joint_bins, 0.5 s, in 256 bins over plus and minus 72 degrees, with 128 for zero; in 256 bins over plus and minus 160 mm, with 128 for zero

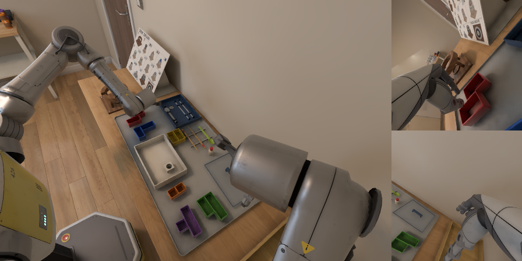R joints 78 71 -29 84 -106 99 -155, 643 -340 389, 0 0 -100, 100 0 0, 104, tips 9 -10 133, 25 112 135, 7 113 135, -11 113 131. L joints 99 62 -115 117 92 -104 152, 523 388 63, -34 14 -93, -1 -99 -15, 5, tips 16 -35 134, 17 -65 136, 7 -47 81, -11 -44 71. Torso joints 619. Base. Camera 386 -401 802, 39 52 -76, 84 -54 6

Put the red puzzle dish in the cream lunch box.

128 128 128 128 128 128 128 255 128 128 128 128 128 128 128 128 128 128 128 128 130 123 125 121 131 131 124 13 128 128 128 128 128 128 128 128 128 128 128 128 128 128 128 128
